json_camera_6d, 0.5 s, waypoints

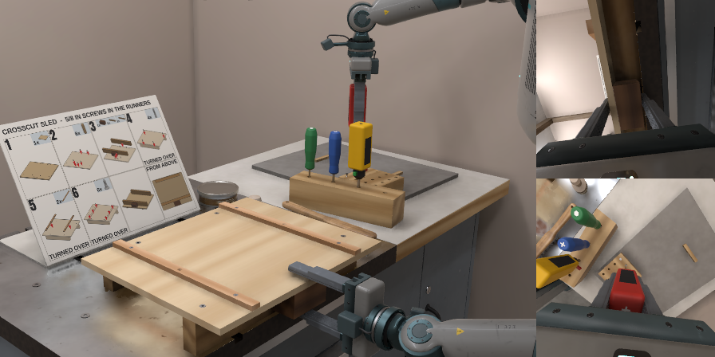R 228 -147 1776, 0 95 32, 8 -32 94, 42. L 51 194 1231, -73 -22 64, -1 95 32, 70. Base. Camera 624, 1 -95 -32
{"right": {"position": [0.228, -0.147, 1.776], "rotation": [-0.997, -0.021, 0.077, 0.080, -0.319, 0.944], "gripper": 0.042}, "left": {"position": [0.051, 0.194, 1.231], "rotation": [0.678, -0.230, 0.698, -0.010, 0.947, 0.321], "gripper": 0.070}, "base": [0.000, 0.000, 0.000]}

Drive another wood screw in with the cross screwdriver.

{"right": {"position": [0.229, -0.167, 1.769], "rotation": [-0.997, -0.020, 0.077, 0.079, -0.319, 0.945], "gripper": 0.032}, "left": {"position": [0.051, 0.195, 1.231], "rotation": [0.678, -0.231, 0.698, -0.009, 0.947, 0.322], "gripper": 0.070}, "base": [0.000, 0.000, 0.000]}
